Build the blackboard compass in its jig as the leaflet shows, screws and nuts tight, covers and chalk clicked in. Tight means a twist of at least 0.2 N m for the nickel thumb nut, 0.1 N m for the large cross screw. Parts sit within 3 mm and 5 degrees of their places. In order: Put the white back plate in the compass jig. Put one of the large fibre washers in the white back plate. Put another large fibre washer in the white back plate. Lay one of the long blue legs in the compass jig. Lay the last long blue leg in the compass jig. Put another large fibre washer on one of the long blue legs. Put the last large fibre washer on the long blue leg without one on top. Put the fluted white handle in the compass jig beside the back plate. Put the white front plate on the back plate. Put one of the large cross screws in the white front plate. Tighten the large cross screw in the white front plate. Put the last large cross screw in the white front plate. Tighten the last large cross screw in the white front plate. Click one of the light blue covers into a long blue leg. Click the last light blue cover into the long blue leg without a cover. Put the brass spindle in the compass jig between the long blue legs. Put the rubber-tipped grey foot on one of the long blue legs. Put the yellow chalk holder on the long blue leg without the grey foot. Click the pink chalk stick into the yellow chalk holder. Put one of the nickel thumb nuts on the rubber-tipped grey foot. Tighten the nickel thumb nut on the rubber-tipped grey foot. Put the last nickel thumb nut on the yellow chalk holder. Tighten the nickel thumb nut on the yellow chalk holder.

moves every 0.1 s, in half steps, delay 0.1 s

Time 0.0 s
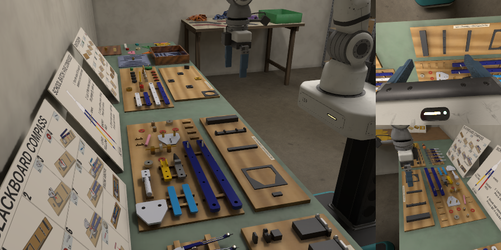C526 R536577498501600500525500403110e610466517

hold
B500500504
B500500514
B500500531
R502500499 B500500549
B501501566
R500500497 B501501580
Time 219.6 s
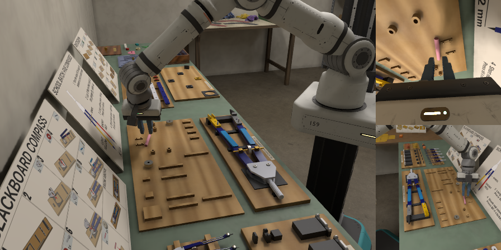C526 R464621480503591542400501506016e537514473

R501512507
R502522511
R500528516
R502530514
R502526511
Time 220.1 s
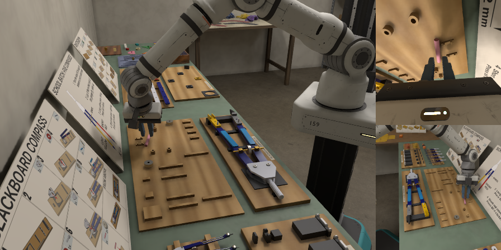C526 R464627482503591542400501506016e535517474

R501516507
hold
hold
hold
R500500500500502500484
hold
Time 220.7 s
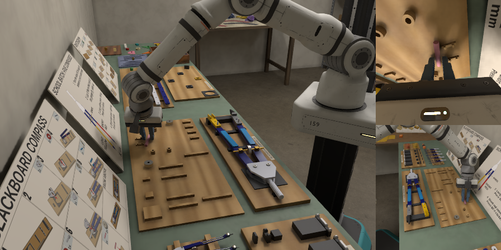C526 R464629483503591542400501506016e534518474

R500500500500500500500
hold
hold
hold
R500494497
R499482493
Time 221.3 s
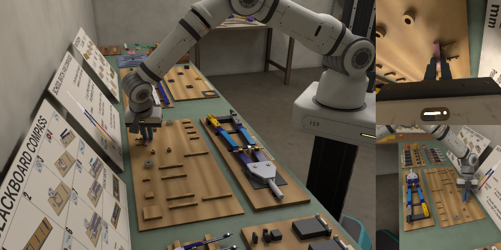C526 R464629483503591542400501506009e534518474

R501462489
R501442489
R517438501500496500500
R546450526500492500500
R572468546500488500500
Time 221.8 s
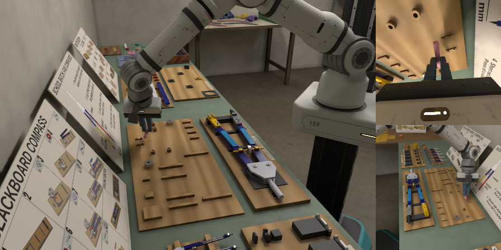C526 R467617482502591542400500504009e540507475

R585484556499486498500
R588496556499484498500
R589500558500484500500
R589500558500484500500
R588500559500484500500
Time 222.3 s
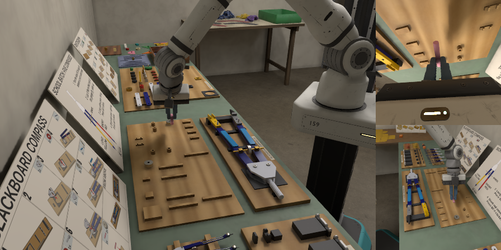C526 R489614497496591541400500491009e553490483

R587500557502484499500
R587500557502484499500
R581500554502486499500
R572504546500488500500
R554508535500490500500
